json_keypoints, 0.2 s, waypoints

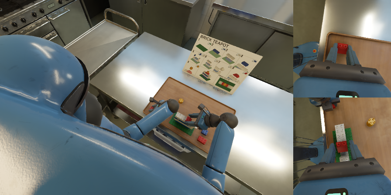R 453 -16 953, -2 59 -81, 100 3 0, 46. L 417 220 871, 0 53 -85, 100 -1 0, 31. Base. Camera 85 38 1696, 41 28 -87, 57 -82 0
{"right": {"points": [455.6, -86.9, 1050.2, 420.6, -17.4, 953.2, 486.2, -15.5, 953.1]}, "left": {"points": [416.8, 156.7, 973.3, 442.7, 219.9, 871.4, 392.1, 220.4, 871.5]}, "base": [0.0, 0.0, 0.000]}

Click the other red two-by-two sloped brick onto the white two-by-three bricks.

{"right": {"points": [455.4, -93.1, 1056.2, 421.0, -23.7, 958.9, 486.6, -22.1, 958.9]}, "left": {"points": [417.3, 155.3, 983.2, 428.0, 217.4, 880.5, 408.1, 216.7, 880.0]}, "base": [0.0, 0.1, 0.000]}
